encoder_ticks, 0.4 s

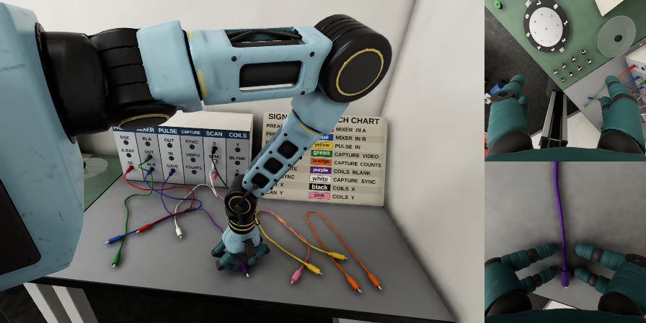R joints 58 112 -133 129 -150 30 -36, 107 -413 -7, 3 -1 -100, -10 -100 0, 24, tips 19 -20 109, 19 20 109, -19 20 109, -19 -20 109. L joints 125 16 -125 69 -50 83 -33, 547 107 361, 0 0 -100, 29 -96 0, 112, tips 19 66 131, 19 -66 131, -19 -66 131, -19 66 131. Torso joints 770. Base. Camera -256 -198 520, 76 -44 -48, -49 -87 3
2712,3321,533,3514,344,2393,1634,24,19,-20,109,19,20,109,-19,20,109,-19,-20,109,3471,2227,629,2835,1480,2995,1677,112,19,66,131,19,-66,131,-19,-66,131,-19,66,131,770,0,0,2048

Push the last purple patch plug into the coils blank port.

2721,3309,519,3502,332,2388,1648,7,19,-11,109,19,12,109,-19,13,109,-19,-12,109,3471,2225,629,2833,1480,2996,1677,112,19,66,131,19,-66,131,-19,-66,131,-19,66,131,770,0,0,2048
